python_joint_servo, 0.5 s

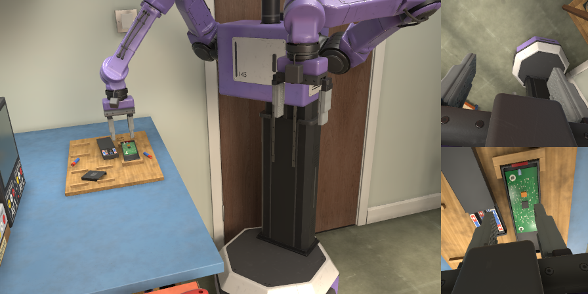R joints 144 -10 -17 113 42 -44 103, 456 -317 71, 0 0 -100, -81 58 0, 49. L joints 152 52 35 99 -25 -103 61, 488 327 250, 0 0 -100, 0 -100 0, 94. Torso joints 696. Camera 1266 699 526, -74 -56 -38, -59 80 -4
right.servo_j([2.518, -0.169, -0.305, 1.980, 0.727, -0.760, 1.794])
right.gripper.move(0.049)
left.servo_j([2.649, 0.907, 0.608, 1.734, -0.439, -1.800, 1.060])
left.gripper.move(0.094)
torso.move(0.696)

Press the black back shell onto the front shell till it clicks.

right.servo_j([2.421, -0.071, -0.371, 1.811, 0.678, -0.832, 1.733])
right.gripper.move(0.058)
left.servo_j([2.651, 0.909, 0.607, 1.736, -0.440, -1.801, 1.060])
